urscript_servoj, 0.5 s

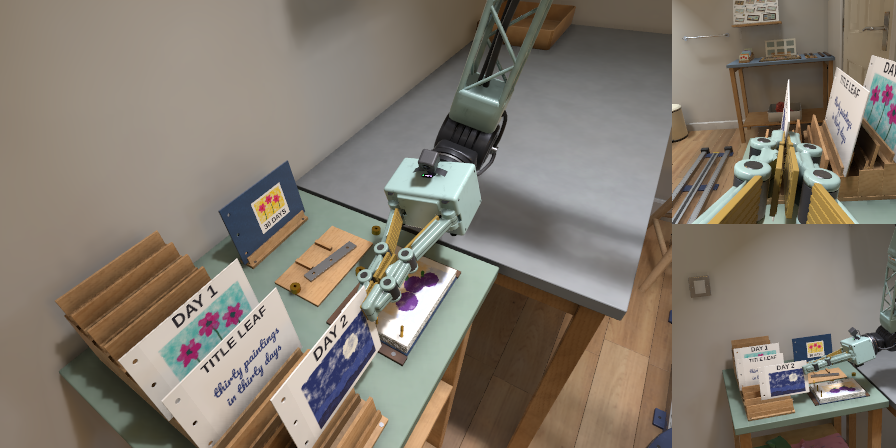R joints 8 62 107 87 78 24, 799 222 132, 13 97 -21, 96 -18 -21, 1. Torso joints 163. Base. Camera 664 544 574, 36 -66 -66, -90 -42 -7
servoj([0.1446, 1.0846, 1.8620, 1.5233, 1.3669, 0.4164])
rq_move(254)
set_torso([0.163])
set_base([0.000, 0.000, 0.0000])

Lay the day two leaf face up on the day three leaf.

servoj([0.3174, 1.0748, 1.8131, 1.3238, 1.4253, 0.5934])
rq_move(255)
set_base([0.000, 0.000, 0.0002])
